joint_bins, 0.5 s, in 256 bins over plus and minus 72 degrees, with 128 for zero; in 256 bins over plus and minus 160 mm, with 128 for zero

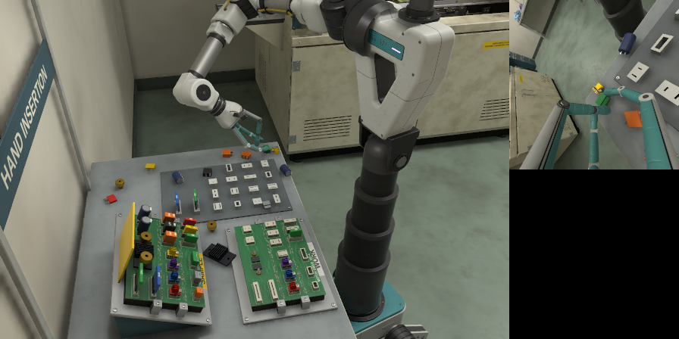R joints 66 78 -102 104 -78 93 -146, 168 -359 39, -70 13 -70, 69 -13 -71, 46, tips 0 29 179, 25 14 199, -25 15 199. Torso joints 441. Base. Camera 758 748 892, -35 -71 -61, -89 45 -1

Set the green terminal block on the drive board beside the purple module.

129 127 121 127 126 122 126 66 128 128 128 128 128 128 128 128 128 129 128 128 128
